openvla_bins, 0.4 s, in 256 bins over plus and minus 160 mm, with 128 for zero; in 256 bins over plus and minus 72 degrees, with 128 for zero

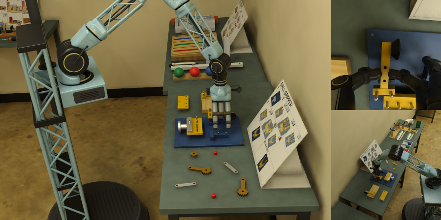R 269 25 1957, 7 85 52, -3 53 -85, 11, tips 0 -21 157, 30 96 176, 0 14 159, -30 96 176. Camera 1113, -7 -85 -52

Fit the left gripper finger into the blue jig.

128 132 127 127 129 127 0 128 128 128 128 128 128 128 128 128 128 128 128
